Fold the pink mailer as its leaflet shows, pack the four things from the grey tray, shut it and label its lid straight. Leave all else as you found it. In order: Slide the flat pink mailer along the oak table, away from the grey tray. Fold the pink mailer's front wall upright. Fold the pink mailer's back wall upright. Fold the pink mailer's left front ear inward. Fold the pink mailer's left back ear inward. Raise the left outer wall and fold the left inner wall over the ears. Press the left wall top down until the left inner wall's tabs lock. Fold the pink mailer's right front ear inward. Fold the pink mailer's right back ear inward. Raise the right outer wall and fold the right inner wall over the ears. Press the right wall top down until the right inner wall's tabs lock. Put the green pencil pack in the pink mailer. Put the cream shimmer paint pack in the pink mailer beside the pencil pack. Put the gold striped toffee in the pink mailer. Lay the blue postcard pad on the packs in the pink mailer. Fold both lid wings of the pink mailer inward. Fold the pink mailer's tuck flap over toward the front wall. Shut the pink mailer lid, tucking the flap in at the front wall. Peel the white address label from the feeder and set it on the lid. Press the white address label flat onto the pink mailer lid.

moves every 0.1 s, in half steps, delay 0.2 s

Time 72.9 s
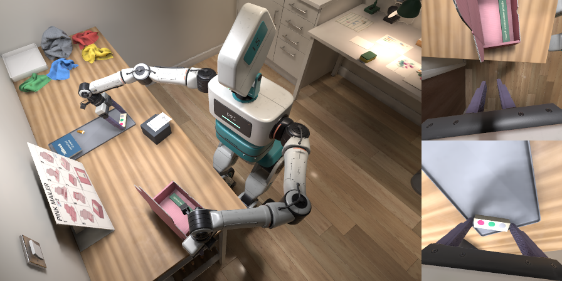C554 R371785494541591504491500600107e416710502 L489747310500600500569500572030e560698326

R500500500500500502486
R500500500
hold
hold
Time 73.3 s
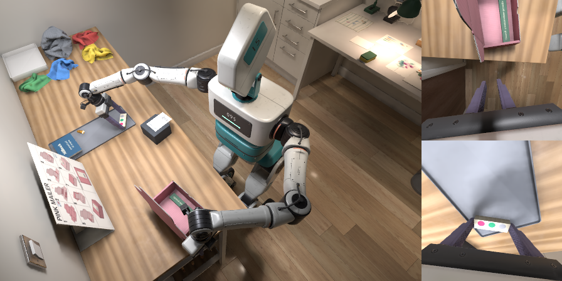C554 R371786494540591504491500600097e417710502 L489747310500600500569500572030e560698326

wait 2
R504460494
R511420481500496500500
R527410456500468498500e509444519
R542424433500440498500
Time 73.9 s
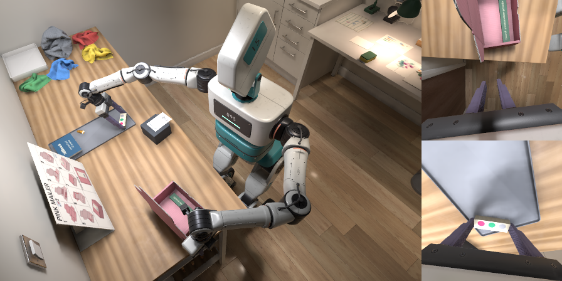C554 R371782494540591504491500600097e417708504 L489747310500600500569499572030e560698326

R553440415500422498500
R561454406500414498500
R562464400500410498500
R564470396500410498500
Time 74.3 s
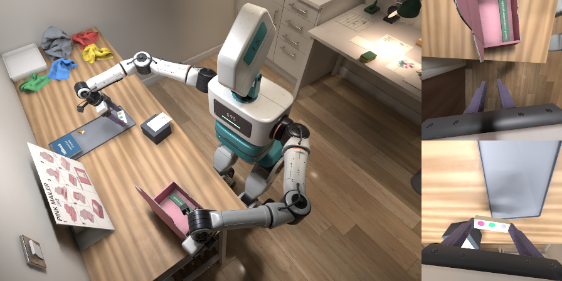C554 R379766480535592519453500588097e419697507 L489747310500600500569499572030e560698326

R566478394500412498500
R566486396500412498500e496470440
R566494396500412496500e498472432
R566498394500410496500e502476428
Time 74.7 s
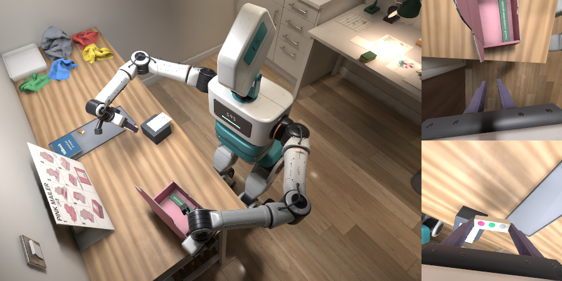C554 R393759458515591538408499538097e418692499 L489747310500600500569499572030e560698326

R566502394498410498500
R566500394498412498500
R566500394498412498500
R564502394500412498500
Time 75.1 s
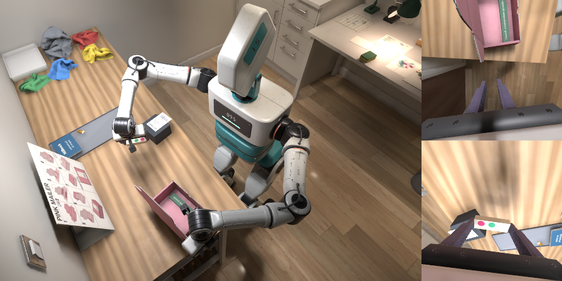C554 R408758435487591539404500471097e418686483 L489747310500600500569499572030e560698326

R564502396500412498500e520484429
R564502396498410498500
R564504394498410498500
R564508394500410498500
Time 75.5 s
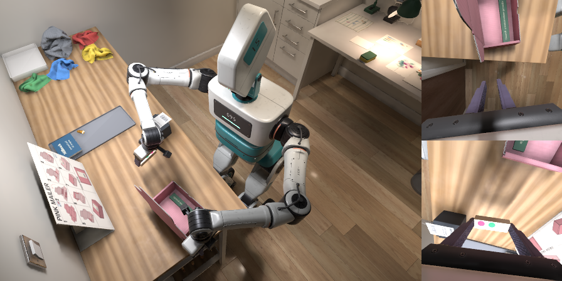C554 R421758415468591526437501422097e422683467 L489747310500600500569500572030e560698326

R562510394498410500500
R564512396498410500500
R564514396500410498500
R562514394500414498500e514512465
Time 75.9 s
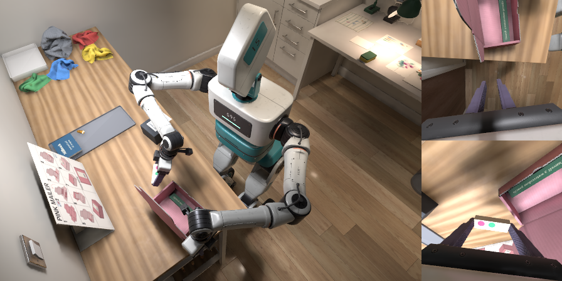C554 R437759389459591496510501400097e426683455 L489747310500600500569500572030e560698326

R562514394498434498500
R562512394498456500500
R554512405498478500500
R544510423
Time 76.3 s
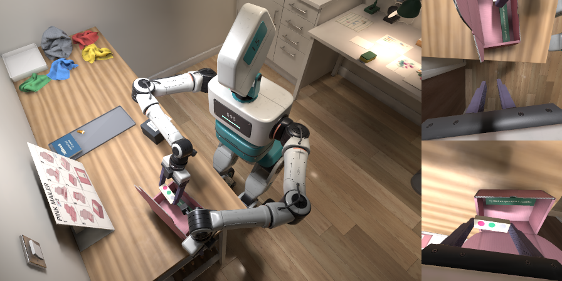C554 R449762369468592476562501421097e431686445 L489747310500600500569500572030e560698326

R525506456
R507502486
hold
hold
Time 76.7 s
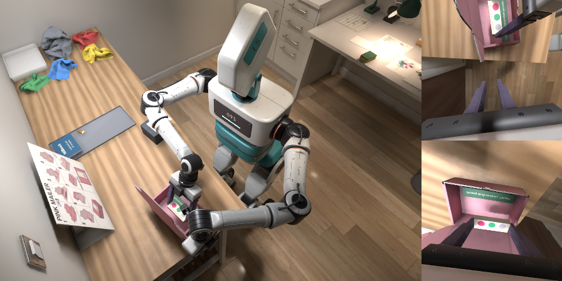C554 R461765350472591471573500431097e440690432 L489747310500600500569500572030e560698326

R498500500
hold
R498516502
R494548504
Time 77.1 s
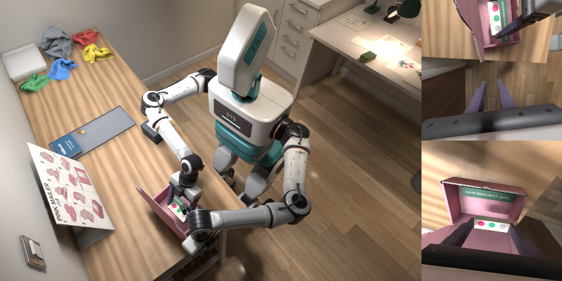C554 R461765350472591470572500431097e440690432 L489747310500600500569500572030e560698326

R494572504
R498578502
R500570500
R500550500
